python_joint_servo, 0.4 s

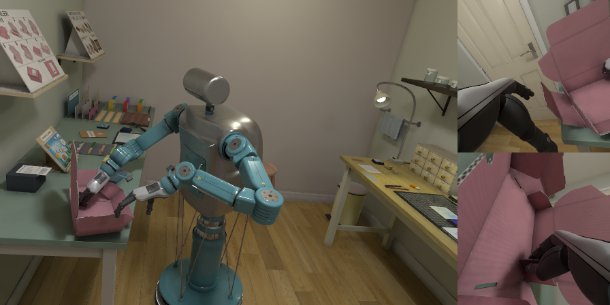R joints 58 18 -58 102 12 -77 5, 591 -59 829, 41 -35 -84, 68 73 3, 0, tips 15 41 123, 21 52 125, 4 53 124. L joints 55 72 -45 135 41 -61 73, 509 244 934, 25 -29 -93, -97 -7 -23, 96, tips 15 12 123, 21 -104 125, 4 -106 125. Torso joints 220. Base. Camera 912 1225 1570, -57 -74 -34, -81 56 16
right.servo_j([1.007, 0.313, -1.014, 1.779, 0.210, -1.350, 0.087])
right.gripper.move(0.000)
right.move_thumb(0.015, 0.041, 0.123)
right.move_index(0.021, 0.052, 0.125)
right.move_middle(0.004, 0.053, 0.124)
left.servo_j([0.957, 1.258, -0.790, 2.352, 0.718, -1.060, 1.267])
left.gripper.move(0.096)
left.move_thumb(0.015, 0.012, 0.123)
left.move_index(0.021, -0.104, 0.125)
left.move_middle(0.004, -0.106, 0.125)
torso.move(0.220)
base.move(0.000, 0.000, 0.000)

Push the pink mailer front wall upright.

right.servo_j([1.000, 0.312, -1.014, 1.751, 0.226, -1.332, 0.084])
right.move_thumb(0.023, 0.076, 0.104)
right.move_index(0.019, 0.028, 0.112)
right.move_middle(0.004, 0.044, 0.121)
left.servo_j([0.637, 1.277, -0.809, 2.375, 0.115, -0.847, 1.564])
left.move_thumb(0.015, 0.013, 0.124)
left.move_index(0.021, -0.105, 0.124)
